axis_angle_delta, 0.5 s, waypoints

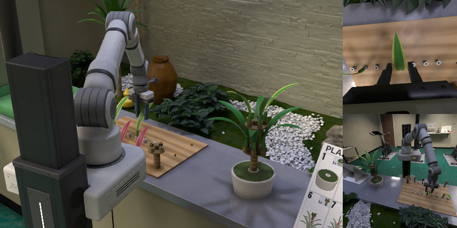R 667 220 113, 0 0 -100, -19 -98 0, 39. Base. Camera -988 -831 999, 80 44 -41, 47 -88 -2

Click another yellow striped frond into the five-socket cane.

position: 0.0 0.0 -0.5; rotation: 0.36 -0.93 0.00 0.1; gripper: 0.0
base: 0.0 0.0 0.0
